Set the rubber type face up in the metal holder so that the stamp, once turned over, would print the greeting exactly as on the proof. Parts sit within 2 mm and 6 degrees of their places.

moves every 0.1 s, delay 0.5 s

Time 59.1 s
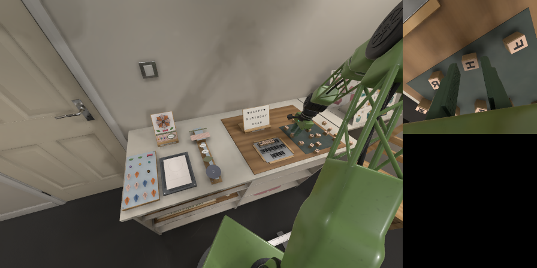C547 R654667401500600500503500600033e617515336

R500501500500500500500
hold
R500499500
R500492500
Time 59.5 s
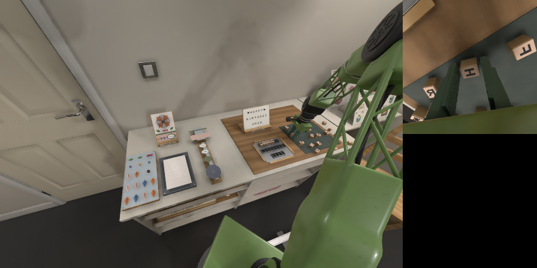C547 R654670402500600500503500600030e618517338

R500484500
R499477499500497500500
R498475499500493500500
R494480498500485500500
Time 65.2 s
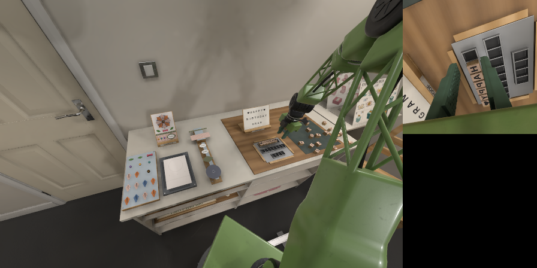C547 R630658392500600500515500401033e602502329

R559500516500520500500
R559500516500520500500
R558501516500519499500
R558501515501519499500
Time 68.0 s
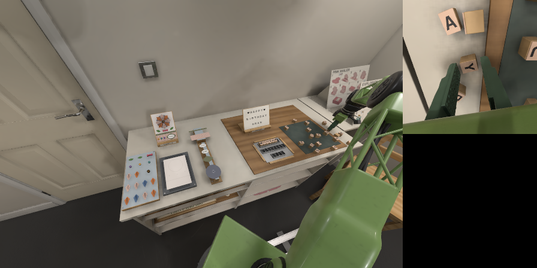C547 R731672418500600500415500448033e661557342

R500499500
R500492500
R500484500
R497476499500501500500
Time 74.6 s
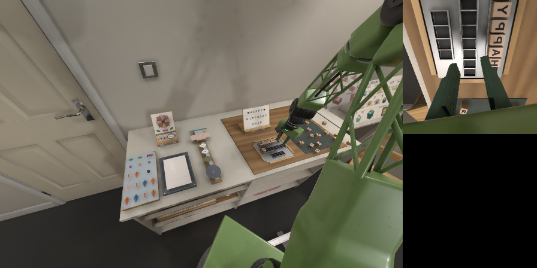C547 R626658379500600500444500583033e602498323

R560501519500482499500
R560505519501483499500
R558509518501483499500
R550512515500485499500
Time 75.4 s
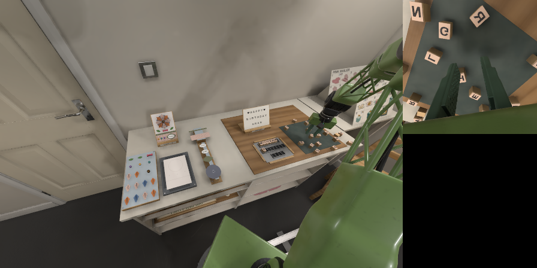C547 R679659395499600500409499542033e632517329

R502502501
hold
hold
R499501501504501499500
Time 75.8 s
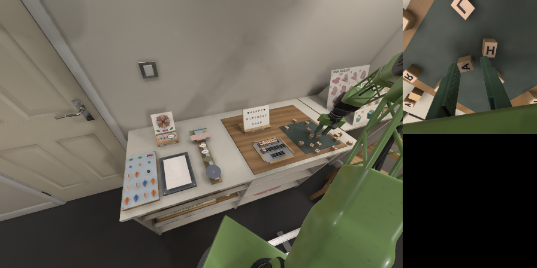C547 R695664399500600500404500527033e640525332

R499503500507501498500
R500504499
R500507500502500500500
R500510500
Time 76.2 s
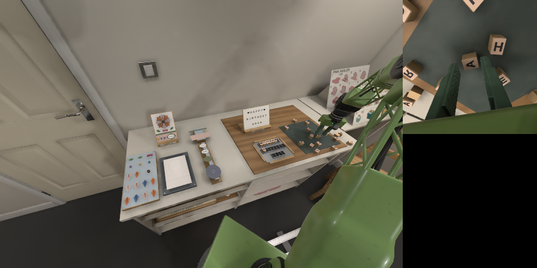C547 R696665400499600500403500525033e641526332

R500511500
R500509501
R500504500500500500467
R500500500
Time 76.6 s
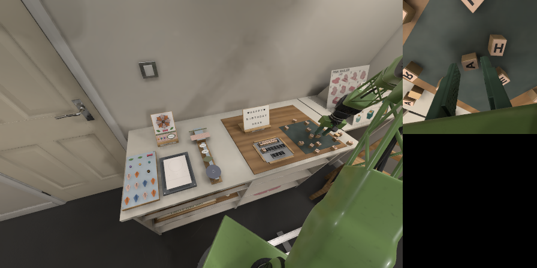C547 R696666400501600506404500526033e641525331

hold
hold
R500499500
R500493500
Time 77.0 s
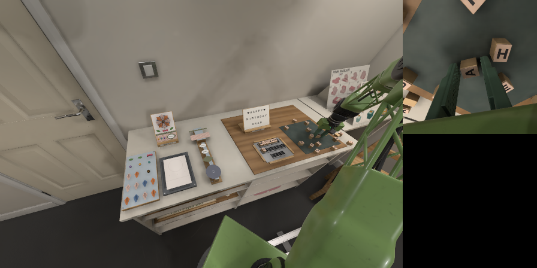C547 R696671400501600507403499526033e642527332

R500485500
R497477499500498499500
R492474497499495499500
R481480494499489500500
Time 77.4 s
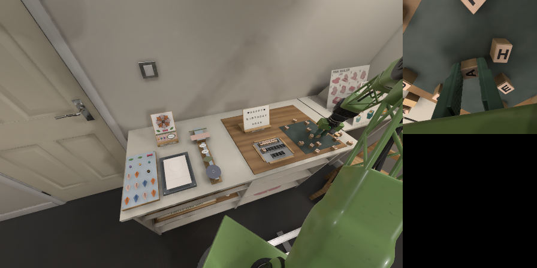C547 R696670400501600507403499526023e642527332

R470489491499481499500
R456497487499472499500
R447499484498466499500
R443500482498464498500
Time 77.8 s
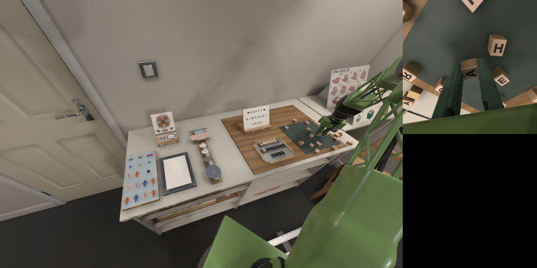C547 R695664400502600507403500525023e640523330

R442500482498464498500
R443499482498464499500
R443500483498464500500
R443500483498464500500
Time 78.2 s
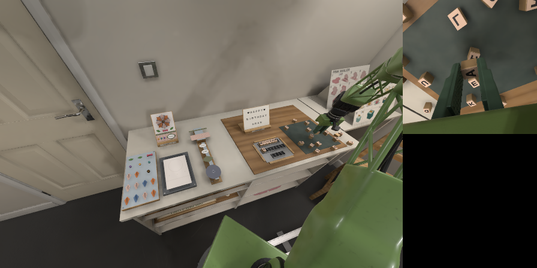C547 R679659395501600506401502490023e628512326

R443500483498464500500
R443500482498464500500
R443500482499463500500
R443500483499463500500
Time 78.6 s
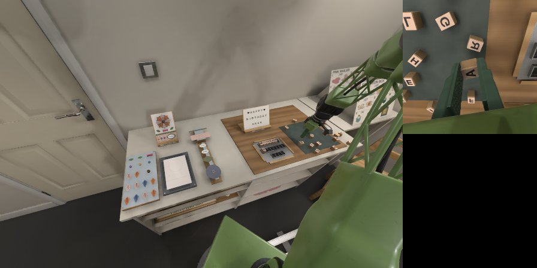C547 R657659388502600504417504444023e617505324

R445500483498465500500
R452505486498470500500
R462510489499476501500
R475510493499484501500
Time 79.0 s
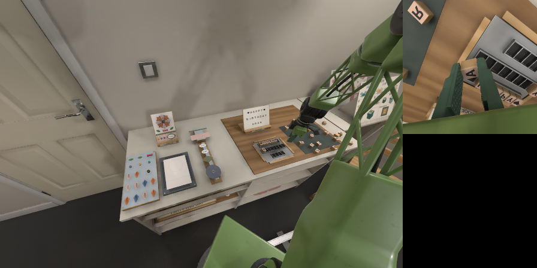C547 R628659380501600502466502406023e599497322

R485507495500490500500
R492504497500495500500
hold
hold
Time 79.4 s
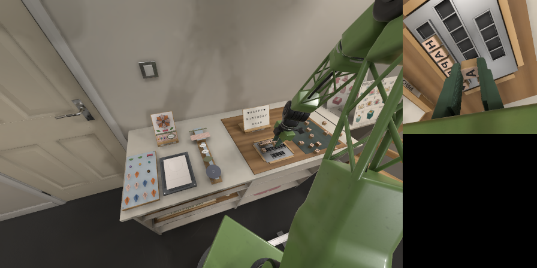C547 R606660373501600501515500401023e588494323

hold
R500501501499501504500
R500502501498501507500
R501506501498500505500
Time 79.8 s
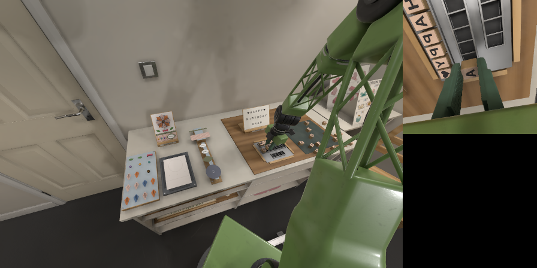C547 R600663371500600500528500404023e585495324

R500508500
R500509500
R500508499
R500507500
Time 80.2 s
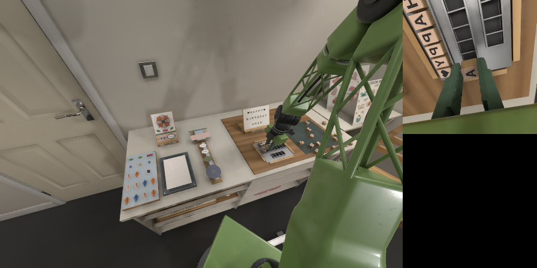C547 R600663372496600499527500404023e588496325

R500506500
R500506500
R500506500
R500504500
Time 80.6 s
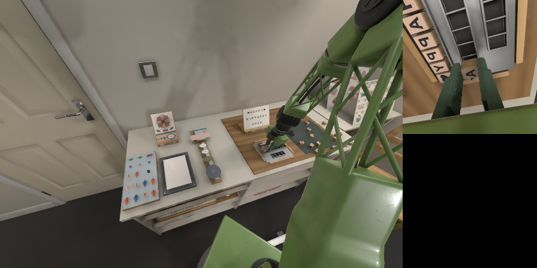C547 R600666372494600498528500404023e589498328

hold
hold
R500501500500500500510
hold
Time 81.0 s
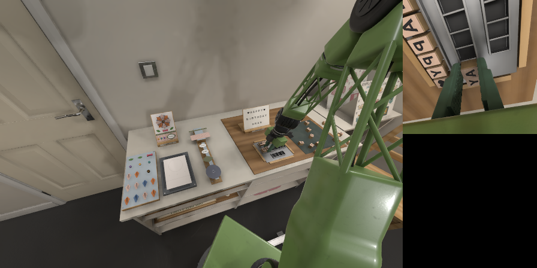C547 R600669372493600498528500404023e590500330

hold
hold
R500496500
R500488500
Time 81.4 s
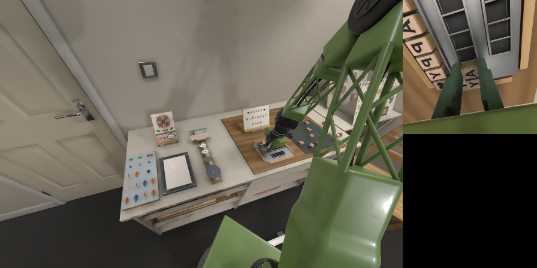C547 R600670372493600498528500404027e590500330

R501480501
R504474502500501500500
R512477506500502500500
R524485512500503500500
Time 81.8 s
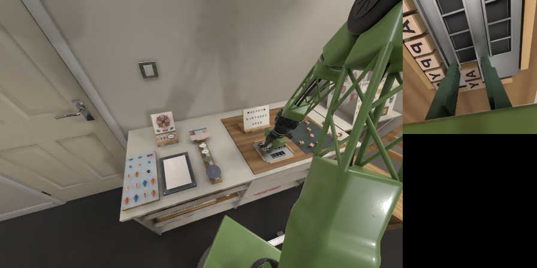C547 R600669371493600498528500404033e590500330

R537494519500505500500
R548498524500507499500
R554500526500508499500
R556501527500508499500
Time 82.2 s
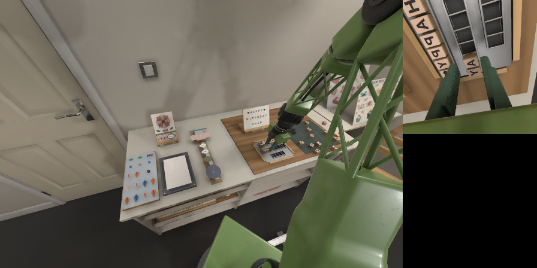C547 R603659373494600498526500404033e589494323

R556501527500508498500
R556501528500508498500
R555500528500508499500
R556500528500508499500
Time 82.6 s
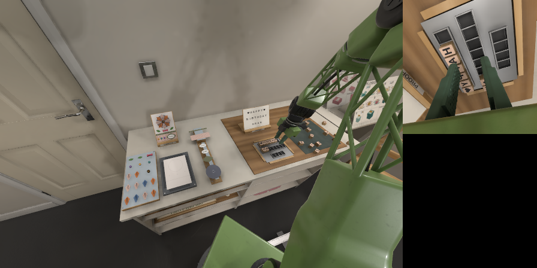C547 R622658382494600498517499401033e600499324

R556500528500507498500
R555501527501507498500
R555501527501508499500
R556500528500508499500
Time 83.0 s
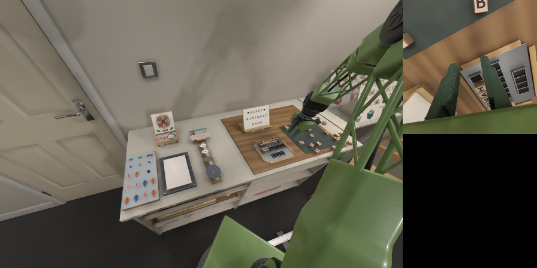C547 R647658394495600498505499400033e613507329

R556501528500508498500
R555501528501508498500
R555501528501508499500
R555501528501508499500
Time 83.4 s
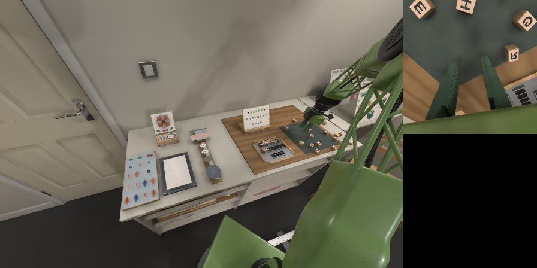C547 R672658406496600499493499400033e626518335

R555506528501508498500
R555514528500507498500
R551520526500507499500
R543519521501506499500
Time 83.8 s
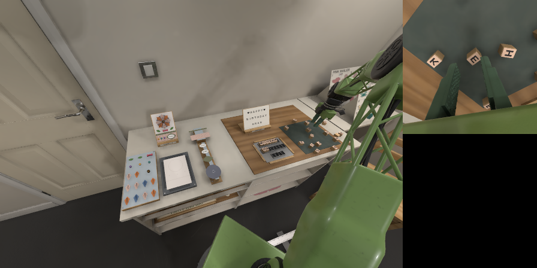C547 R697658418497600499481499402033e640533340

R530513516501504499500
R519509511501503499500
R511506506
R504502502
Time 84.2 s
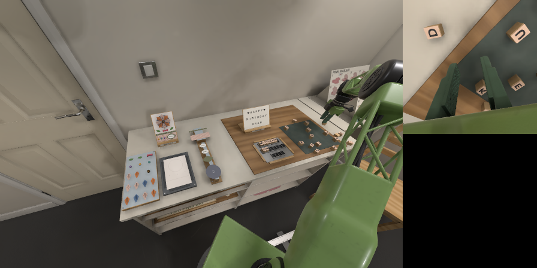C547 R721663430499600499469499405033e653556347

hold
hold
hold
R500505500
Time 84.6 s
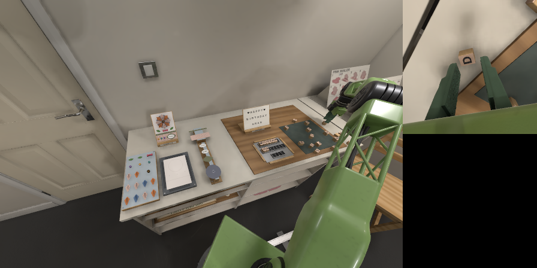C547 R730667435499600500465500406033e659568350

R500509500
R500512500
R499512500500501500500
R499509500
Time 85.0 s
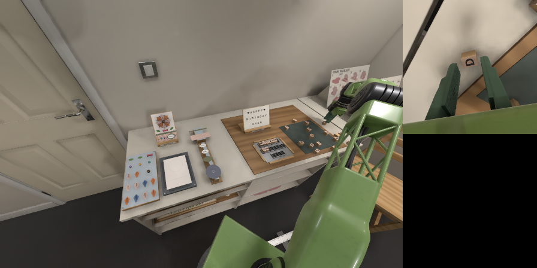C547 R731667435500600500465500406033e660569351

R500505500500500500467
hold
hold
hold
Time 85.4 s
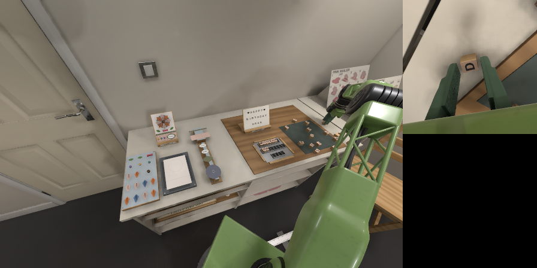C547 R731672435500600500464500407033e660571351

R500499500
R500492500
R500484500
R497477499500502500500
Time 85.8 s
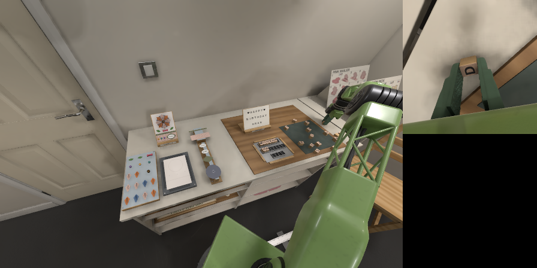C547 R731673435500600500464500407023e660572351

R493474497500504500500
R482475491500510500500
R471481485499516500500
R459489480499523500500
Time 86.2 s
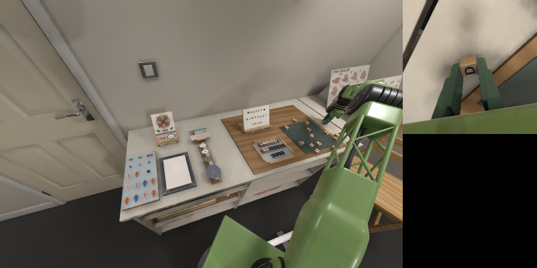C547 R731670435500600500464500407023e660570351

R450497476500528500500
R446499473500530500500
R446499472500531501500
R446500473499531501500
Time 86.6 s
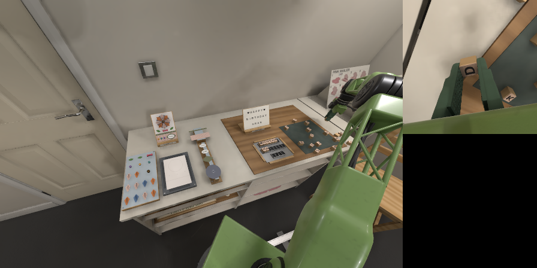C547 R723660431500600500450500413023e654556347

R447499473499530501500
R447500474500530501500
R446499473500531501500
R446500473499531501500
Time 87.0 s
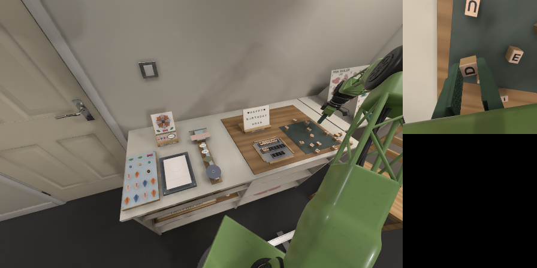C547 R700659420501600501417501444023e641535341

R447500474499531501500
R447500474500531500500
R446500473500530500500
R446499473499530501500
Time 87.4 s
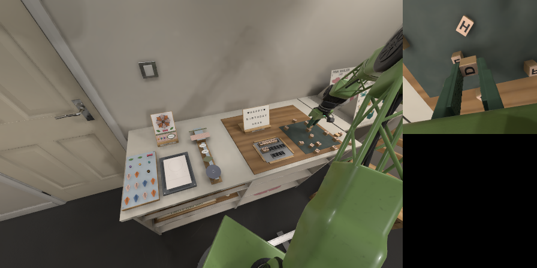C547 R676659408500600501401500487023e628520335

R447500474499531501500
R447500474500531501500
R447500473500530501500
R447499473500530501500
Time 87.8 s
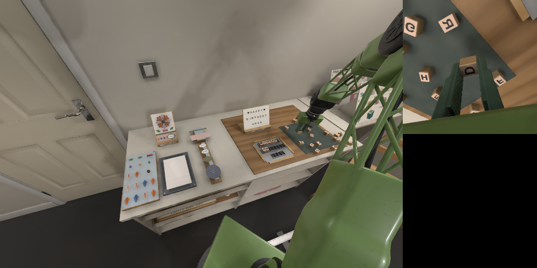C547 R652659396501600501406501534023e614508330

R448501475499530500500
R455505478499526500500
R465509483500521501500
R477509488500514501500
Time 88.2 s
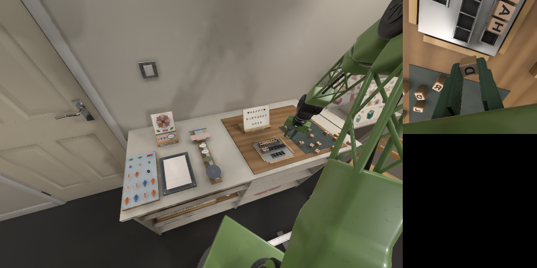C547 R629659385500600501431500573023e601500326

R485507493500508501500
R493504497500504500500
R499501499
R500500500
